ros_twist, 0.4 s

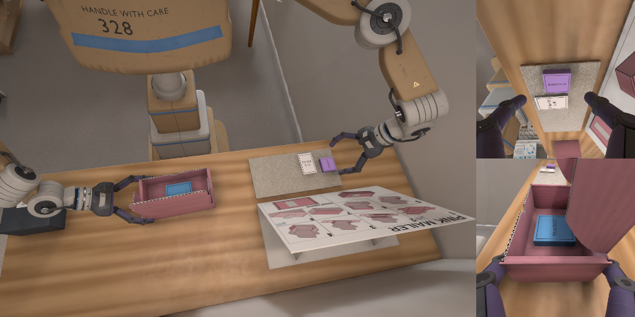R 426 -83 41, 1 85 -53, 100 0 1, 111, tips 0 -64 147, 0 63 148. L 385 521 69, -1 -40 -92, 100 -2 0, 81, tips 0 49 146, 0 -49 147. Base. Camera 618 104 754, -37 13 -92, 16 98 7

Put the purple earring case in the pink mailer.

right_twist: {linear: {x: 0.000, y: 0.000, z: 0.000}, angular: {x: 0.00, y: 0.00, z: 0.00}}
right_gripper: {position: 0.096}
right_thumb: {thumb_x: 0.000, thumb_y: 0.000, thumb_z: 0.000}
right_index: {index_x: 0.000, index_y: 0.000, index_z: 0.000}
left_twist: {linear: {x: 0.003, y: -0.032, z: -0.076}, angular: {x: 0.00, y: 0.00, z: 0.00}}
left_gripper: {position: 0.064}
left_thumb: {thumb_x: 0.000, thumb_y: 0.002, thumb_z: 0.000}
left_index: {index_x: 0.000, index_y: 0.013, index_z: 0.000}
cmd_vel: {linear: {x: 0.000, y: 0.000}, angular: {z: 0.000}}
